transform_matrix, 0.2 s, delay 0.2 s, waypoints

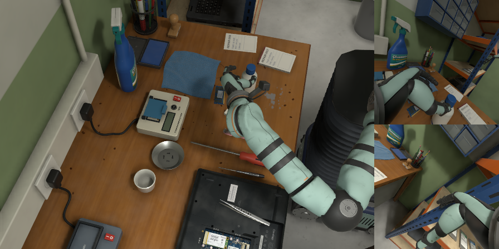R 487 -321 213, 0 0 -100, 100 0 0, 81, tips 13 -10 103, 18 89 104, 3 90 105. L 516 194 138, -31 -86 -40, -94 34 0, 32, tips 13 -9 104, 13 -70 105, 5 -37 62. Camera 471 926 1003, 14 -52 -84, -97 -26 -1
right matrix: 0.000 1.000 -0.002 0.487 1.000 0.000 0.001 -0.321 0.001 -0.002 -1.000 0.213; gripper: 0.081; thumb: 0.013 -0.010 0.103; index: 0.018 0.089 0.104; middle: 0.003 0.090 0.105
left matrix: -0.138 -0.940 -0.312 0.516 -0.381 0.341 -0.860 0.194 0.914 0.000 -0.405 0.138; gripper: 0.032; thumb: 0.013 -0.009 0.104; index: 0.013 -0.070 0.105; middle: 0.005 -0.037 0.062

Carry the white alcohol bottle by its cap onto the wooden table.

right matrix: 0.000 1.000 -0.002 0.487 1.000 0.000 0.001 -0.320 0.001 -0.002 -1.000 0.213
left matrix: -0.138 -0.940 -0.313 0.529 -0.380 0.342 -0.860 0.228 0.915 0.000 -0.404 0.170
